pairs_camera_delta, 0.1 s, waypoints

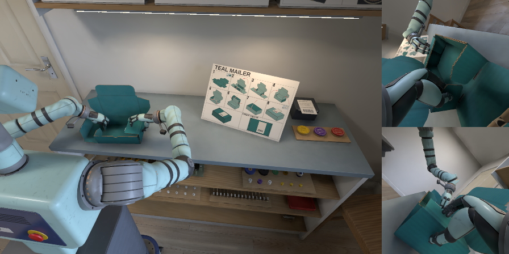R -267 0 1071, -57 54 63, -81 -47 -33, 50, tips 13 5 105, 17 66 105, 4 68 105. L -452 -13 1124, 2 40 92, -100 1 2, 0, tips 12 -34 103, 17 -44 105, 4 -42 104. Base. Camera 820, -1 -71 -71

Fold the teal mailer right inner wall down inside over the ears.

R: position x=+0 y=+7 z=+7 rotation rx=-1.6 ry=+9.9 rz=-10.0 grip=-19 thumb thumb_x=+0 thumb_y=+5 thumb_z=+0 index index_x=+0 index_y=-4 index_z=+0 middle middle_x=+0 middle_y=-3 middle_z=+0 | L: position x=+0 y=+3 z=+3 rotation rx=+0.1 ry=+0.0 rz=+0.1 grip=+1 thumb thumb_x=+5 thumb_y=-38 thumb_z=-26 index index_x=-2 index_y=+24 index_z=-14 middle middle_x=+1 middle_y=+15 middle_z=-9 | base forward=+0 left=+0 turn_left=+0.0
